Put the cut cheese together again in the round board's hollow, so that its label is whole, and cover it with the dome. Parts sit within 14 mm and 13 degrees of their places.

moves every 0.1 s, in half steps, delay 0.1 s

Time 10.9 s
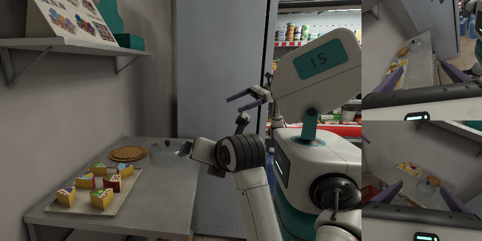C514 R562547518408536487479481596128e637593550 L513565395484546587594534499128e541600305

hold
R500496500 L500496500
R500488500e500488500 L500488500e500488500
R500476500e500476500 L500476500e500474500
R500464500e500464500 L500464500e500464500
R500454500e499454502 L500454500e497456501
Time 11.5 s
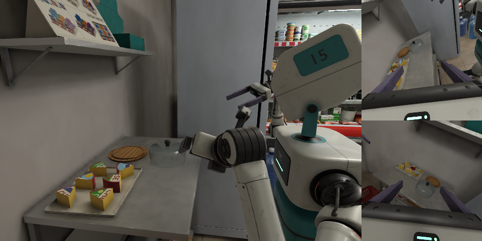C514 R562544518408536487479481596128e637590550 L513562395484546587594534499128e540597305

R500452500e499450502 L500452500e495454502
R500460500e500460500 L500460500e497460501
R500464500e500464500 L500462500e500464500
R500464500e500466500 L500464500e503464499
R500462500e500464500 L500462500e503462499
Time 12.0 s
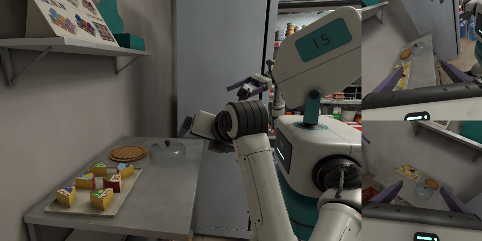C514 R562531518408536487479481596128e636578550 L513549395484546587594534499128e540585305

R500458500e500458500 L500458500e500458500
R500460500e500460500 L500460500e500460500
R500462500e500460500 L500462500e500462500
R500464500e500464500 L500464500e500464500
R500462500e500464500 L500462500e500464500
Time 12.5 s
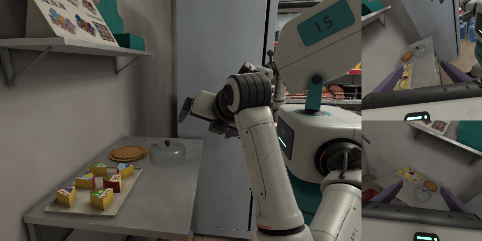C514 R562521518408536487479481596128e636567550 L513539395484546587594534499128e540574305

R500460500e500462500 L500460500e500460500
R500460500e500462500 L500460500e500460500
R500462500e500462500 L500462500e501462498
R500466500e500466500 L500466500e500466500
R500468500e500468500 L500468500e502468501
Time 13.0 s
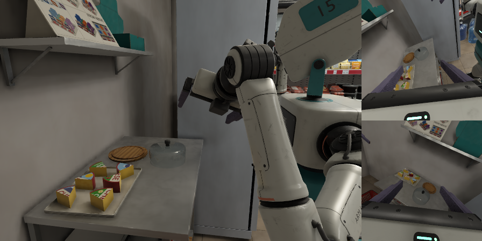C514 R562511518408536487479481596128e636557550 L513528395484546587594534499128e540564305

R500476500e503476497 L500474500e507472498
R500486500 L500486500e508484496
R500496500
hold
hold
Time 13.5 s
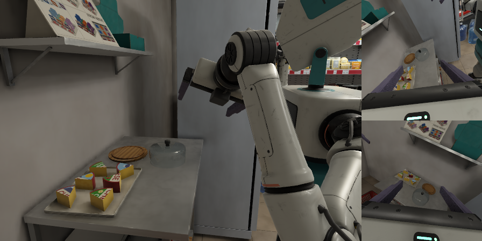C514 R562506518408536487479481596128e637551550 L513523395484546587594534499128e541558305

hold
hold
B500500497
B500500489
B500500479
R502500501 B500500468
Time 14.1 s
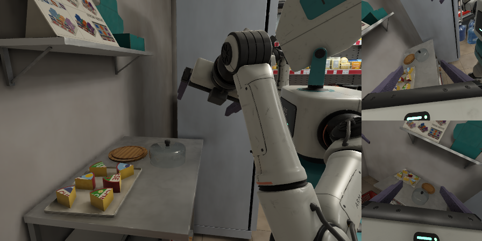C514 R564505519407536489481481596128e639551550 L512523397486546588594534497128e539558306

L499500502 B500500458
R502500501 B500500450
B500500442
B500500435
R501500503 B500500429
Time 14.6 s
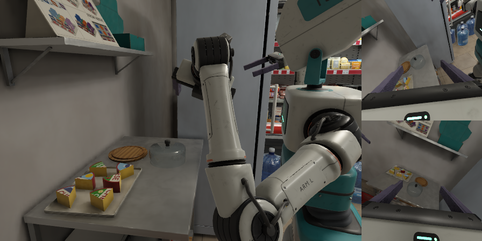C514 R584505527407536506499481598128e661551544 L511523417503546589592534480128e522558321

L501500503 B500500425
B500500423
B500500422
B500500422
B500500424
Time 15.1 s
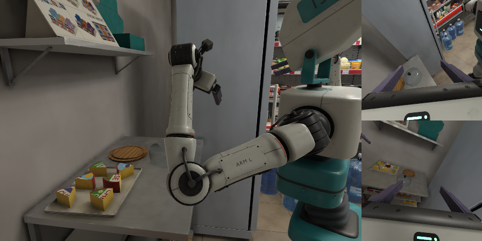C514 R615505532412536530524481595128e696552527 L516523445526546585584534456128e500558352

B500500427
B500500432
B500500438
L499498497 B500500445
R498500499 B500500454
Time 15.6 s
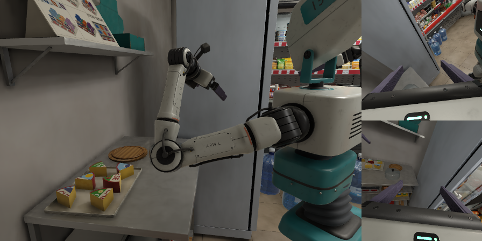C514 R650505528424536554551481584128e724552502 L529523474549546574567534434128e487558386

B500500463
B500500472
B500500483
R497500501 L498500499 B501500493
B507500497
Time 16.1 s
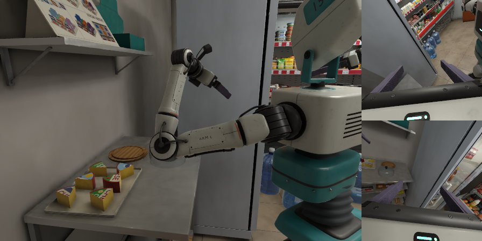C514 R662505524430536562560481578128e734552487 L536523483557546568560534427128e485558404

B517500494
B530500489
B542499484
L499502504 B552499481
B558499479
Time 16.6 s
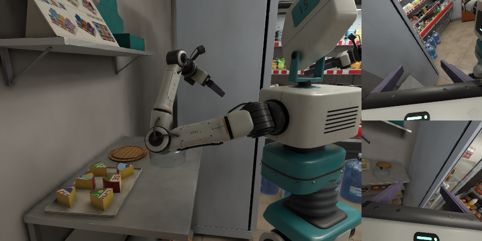C514 R659505536433536565563481575128e731552494 L532523499559546566557534425128e479558418

R499500502 B562499477
B563499476
B562498477
B558498478
B551499480
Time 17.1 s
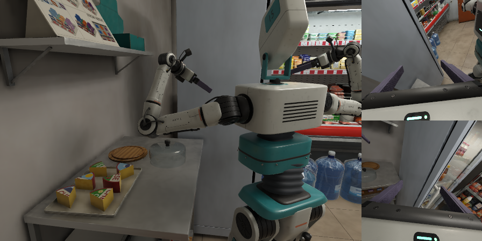C514 R655505560438536570568481570128e723551515 L525523533564546561551534421128e465558461

B542500484
B532500488
B520500493
hold
hold
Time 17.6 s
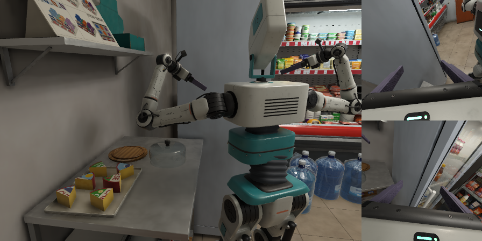C514 R653506578442536573572481567128e719551528 L522523558568546557546533418128e459558488

hold
hold
L499502504
hold
hold
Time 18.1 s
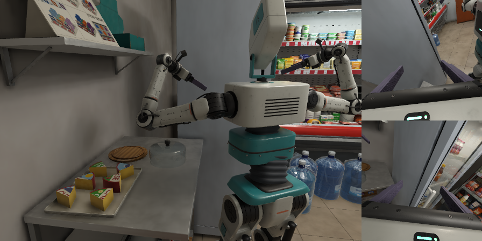C514 R653505577442536573572481567128e719551527 L523523557568546557546534418128e459558488

L480512485498494499468
L458526468496488501500
L440538454494482500500
L430546446492478499500e505542419
L425550442491476501500e517556440
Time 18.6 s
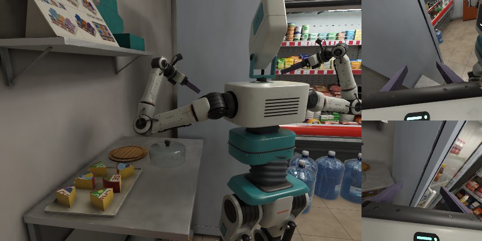C514 R653505576442536573572481567128e719551527 L514528551563548562553531422099e457561476

L423550441491476501500e524560455
L421552441490476499500e526550443
L419552440490476499500e527540429
L420552438490476499500e529530423
L422552439490476499500e533526425
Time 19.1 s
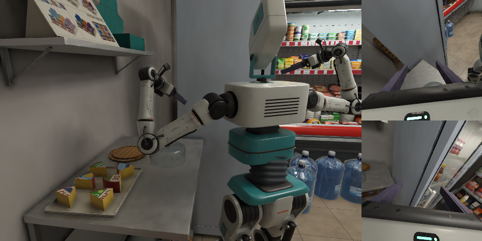C514 R653505576442536573572481567128e719551528 L491543534547552572572525435096e464576459

L421550441490476499500e535520425
L419550440490474499500e537514424
L420552438492474499500e542510423
L420552438492474499500e544502422
L420552438491474497500e544492422
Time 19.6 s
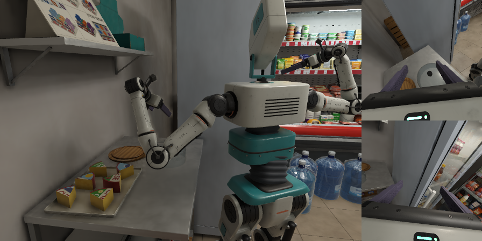C514 R653505577442536573572481567128e719551528 L469557517530557577586519452096e474582439

L420550438491476497500e543484424
L420550438492476497500e542476428
L420550438492474497500e542472434
L420550438493474495500e533482454
L422550439493474495500e523494476
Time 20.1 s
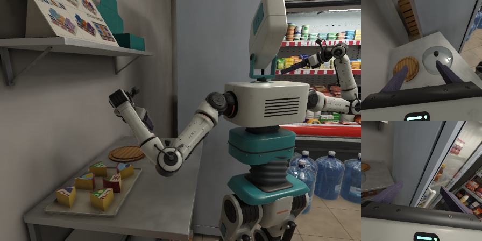C514 R653505576442536573572481567128e719551527 L447570500514561578595513473096e486578419

L420550438493474495500
L420550438493474495500
L422550437493472495500
L422550437493472495500
L422550437493474495500
